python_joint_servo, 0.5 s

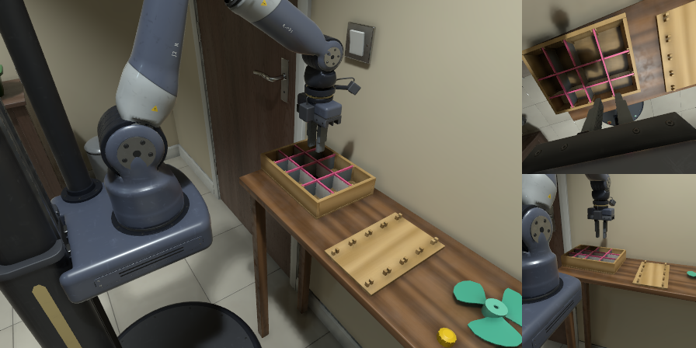R joints 6 31 95 0 53 -5, 475 -39 165, 0 0 -100, -1 -100 0, 24. Torso joints 552. Base. Camera -13 -619 590, 41 72 -56, 86 -51 -3
arm.servo_j([0.096, 0.548, 1.660, 0.004, 0.931, -0.091])
arm.gripper.move(0.024)
torso.move(0.552)
base.move(0.000, 0.000, 0.000)

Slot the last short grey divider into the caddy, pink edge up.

arm.servo_j([0.098, 0.536, 1.661, 0.004, 0.946, -0.093])
